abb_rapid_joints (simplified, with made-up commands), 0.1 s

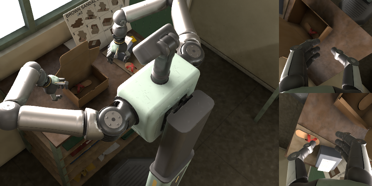R joints 103 44 -115 112 -72 2 117, 488 -229 975, 1 0 -100, 77 63 1, 54, tips 0 -37 145, 23 35 147, 0 35 147, -23 35 147. L joints 107 50 -118 109 -50 18 97, 509 156 1014, -1 -43 -90, -57 75 -35, 30, tips 0 25 145, 23 -23 146, 0 -23 146, -23 -23 147. Torso joints 811. Base. Camera -338 644 2348, 35 -47 -81, -73 -68 8
T_ROB_R: MoveAbsJ [102.8,43.9,-114.8,111.6,-71.7,2.0,116.9], v10, fine, tool0;
T_ROB_R: g_MoveTo 54.0;
T_ROB_R: Set_thumb [0.0,-36.9,144.9];
T_ROB_R: Set_index [23.0,35.3,146.8];
T_ROB_R: Set_middle [0.0,34.8,146.7];
T_ROB_R: Set_ring [-23.0,34.9,146.7];
T_ROB_L: MoveAbsJ [106.7,49.6,-118.5,109.1,-49.6,18.3,96.7], v10, fine, tool0;
T_ROB_L: g_MoveTo 30.0;
T_ROB_L: Set_thumb [0.0,24.7,145.2];
T_ROB_L: Set_index [23.0,-23.0,146.4];
T_ROB_L: Set_middle [0.0,-23.0,146.5];
T_ROB_L: Set_ring [-23.0,-22.9,147.1];
Set_torso [810.8];
Set_base [0.0,0.0,0.0];

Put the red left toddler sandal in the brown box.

T_ROB_R: MoveAbsJ [102.3,49.6,-115.1,114.5,-71.6,-0.4,127.4], v300, fine, tool0;
T_ROB_R: g_MoveTo 53.9;
T_ROB_R: Set_thumb [0.0,-37.2,144.8];
T_ROB_R: Set_index [23.0,35.7,146.8];
T_ROB_R: Set_middle [0.0,34.9,146.7];
T_ROB_R: Set_ring [-23.0,34.5,146.7];
T_ROB_L: MoveAbsJ [106.8,49.5,-118.5,109.1,-49.7,18.4,96.8], v10, fine, tool0;
T_ROB_L: g_MoveTo 29.6;
T_ROB_L: Set_index [23.0,-23.4,146.4];
T_ROB_L: Set_middle [0.0,-22.7,146.2];
T_ROB_L: Set_ring [-23.0,-23.4,147.0];
